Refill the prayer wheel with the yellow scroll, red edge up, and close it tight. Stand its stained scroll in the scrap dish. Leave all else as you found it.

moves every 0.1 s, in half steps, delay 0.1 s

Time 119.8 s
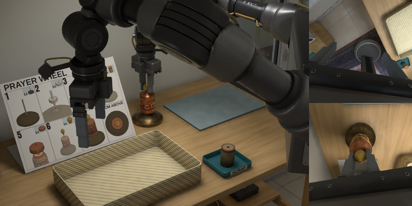C528 R487716679500600500572500431026e542624663 L462642482500600500519500598110e510572442

R500502500502524501500
R500502500502568501500
R500502500502604501500
R500502500502618501500
R500502500502620501500
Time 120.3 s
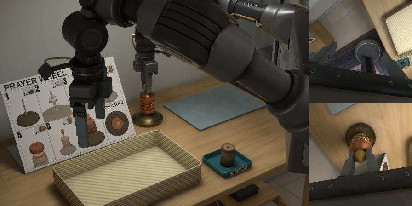C528 R487716679500600500532500405026e542626663 L462642482500600500519500598110e510572442

R501502498500620500500
R501504498500620500500e502504501
R501504498500620500500
R501504498500620500500e502496501
R501504498500622500500e501494503
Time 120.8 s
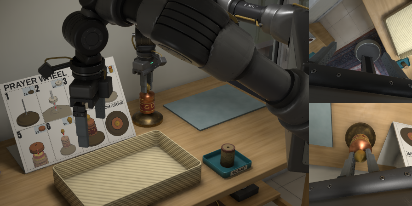C528 R487716679500600500437500423026e543629664 L462642482500600500519500598110e510572442

R501504498500620500500
R501504498501620498500e500496500
R501504498501620498500e498494499 Le505500504
R501504498501620498500
R501506498500620500500e499496502
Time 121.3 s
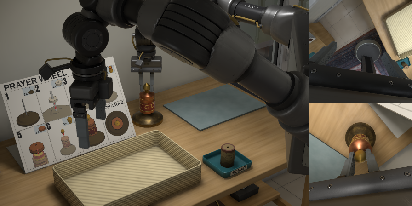C528 R487716679500600500401500514026e543629664 L463642482500600500519500598110e510573442

R501506498500620500500e498494499 Le501498503
R499506497500620500500
R499506497500620500500e503500499
R499506497500620500500e499490502
R499506497500620500500
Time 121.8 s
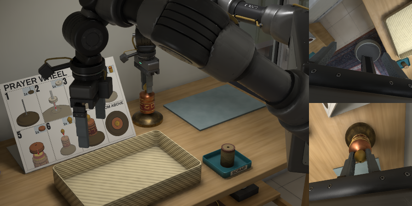C528 R487716679500600500459500591026e543630664 L463642482500600500519500598110e510572442

R499506497500620500500e499498502
R498506499500620500500
R498506499500620500500e501500498
R498508499500622500500
R501508498500600500500
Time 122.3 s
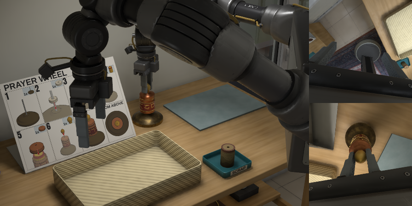C528 R487716679500600500554500584026e543630664 L463642482500600500519500598110e510572442

R501506498500556500500
hold
hold
hold
R498506499500502500524
hold
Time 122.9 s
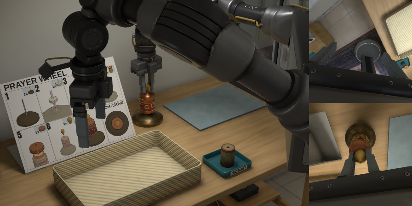C528 R487716679500600500580500561026e543632664 L463642482500600500519500598110e510572442

hold
R500504500
hold
hold
R500488500e500476504
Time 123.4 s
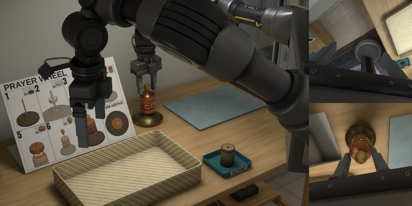C528 R487716679500600500580500560050e543632664 L462642482500600500519500598110e510572442

R500464500e504458501
R501436498500494500500e509436506
R504414495499488502500e511422504
R518412488500480500500e527418513
R537416476500474500500e546422525
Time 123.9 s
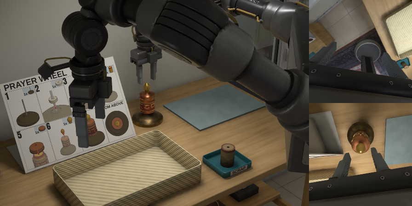C528 R487703678500600500577500564050e544622665 L462642482500600500519500598110e510572442

R556434462500472500500e562430533
R569450454498472499500e570444536
R568466453498476499500
R556476462499480497500
R535486475501488498500e532480512
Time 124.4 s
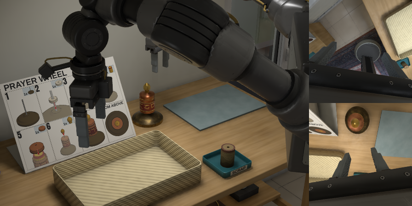C528 R501689669499600500561500579050e559607672 L463642482500600500519500598110e510572442

R516494487e513480501
R504500495498498499500e504490500
hold
hold
hold
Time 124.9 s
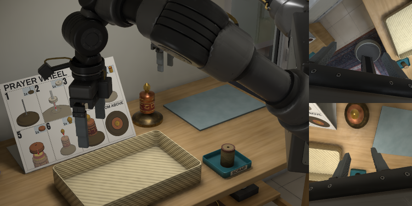C528 R504688666500600500558500582050e563605674 L462642482500600500519500598110e510572442

hold
hold
hold
hold
hold
